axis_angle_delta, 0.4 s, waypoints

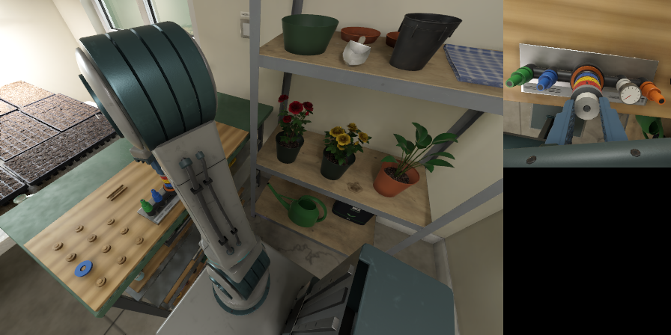R 446 -99 991, -1 0 -100, 31 -95 0, 28. Base. Camera -33 85 1458, 37 -55 -75, -83 -56 0

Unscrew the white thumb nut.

position: 0.1 -0.1 0.0; rotation: 0.00 0.00 1.00 39.3; gripper: 0.0
base: 0.0 0.0 0.0
